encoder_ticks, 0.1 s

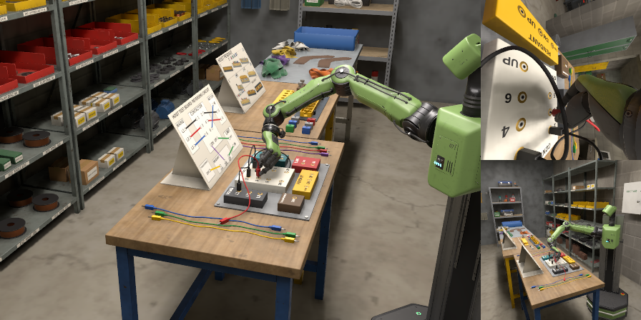R joints -35 108 76 55 23, 501 -475 864, 64 3 -77, -3 100 2, 0, tips 13 37 124, 17 58 126, 6 45 63, -10 44 56. Torso joints 539. Base. Camera 1358 1101 1676, -41 -82 -40, -90 44 1
1648,3275,2912,2678,2308,0,13,37,124,17,58,126,6,45,63,-10,44,56,539,0,0,2048

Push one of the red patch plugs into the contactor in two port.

1648,3276,2915,2668,2308,0,17,63,113,21,30,113,6,45,63,-10,44,56,539,0,0,2048
